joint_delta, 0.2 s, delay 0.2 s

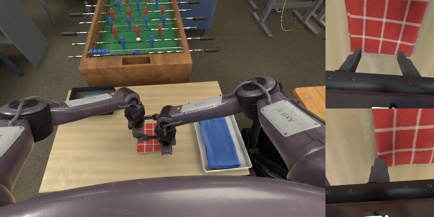R joints 65 12 -118 80 -53 -19 68, 368 -37 34, 0 0 -100, 100 1 0, 0. L joints 61 20 -99 72 -62 -21 49, 450 85 61, 0 1 -100, -100 0 0, 76. Torso joints 877. Base. Camera 125 -5 813, 52 -4 -85, -7 -100 0

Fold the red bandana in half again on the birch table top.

R495490487482515507496500 L499500500499500500499500 B500500500
